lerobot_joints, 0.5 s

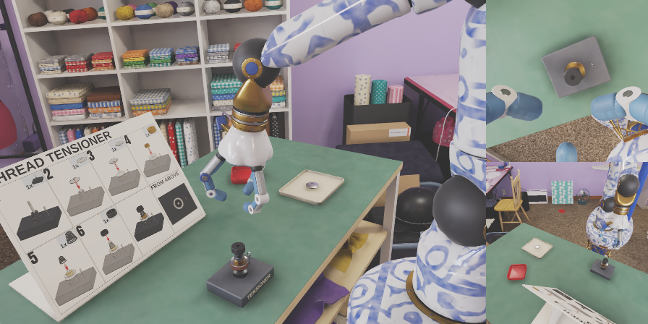R joints -37 -3 -26 119 -2 53 166, 429 66 195, 18 3 -98, -88 -44 -18, 44, tips 0 -30 132, 26 15 133, -26 15 133. Torso joints 504. Base. Camera 125 623 565, 42 -81 -42, -90 -43 -7
{"j1.pos": -36.9, "j2.pos": -2.7, "j3.pos": -25.8, "j4.pos": 118.8, "j5.pos": -2.1, "j6.pos": 52.9, "j7.pos": 166.0, "grip.pos": 31, "thumb_x.pos": 0.0, "thumb_y.pos": -30.2, "thumb_z.pos": 132.5, "index_x.pos": 25.9, "index_y.pos": 14.6, "index_z.pos": 132.7, "middle_x.pos": -25.9, "middle_y.pos": 14.6, "middle_z.pos": 132.7, "t1.pos": 504.5, "forward.pos": 0.0, "left.pos": 0.0, "turn_left.pos": 0.0}

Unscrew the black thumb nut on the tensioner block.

{"j1.pos": -34.2, "j2.pos": 10.4, "j3.pos": -26.9, "j4.pos": 114.1, "j5.pos": 5.3, "j6.pos": 56.2, "j7.pos": 168.8, "grip.pos": 31, "thumb_x.pos": 0.0, "thumb_y.pos": -30.8, "thumb_z.pos": 132.8, "index_x.pos": 26.1, "index_y.pos": 15.2, "index_z.pos": 133.1, "middle_x.pos": -26.1, "middle_y.pos": 15.3, "middle_z.pos": 133.1, "t1.pos": 504.5, "forward.pos": 0.0, "left.pos": 0.0, "turn_left.pos": 0.0}
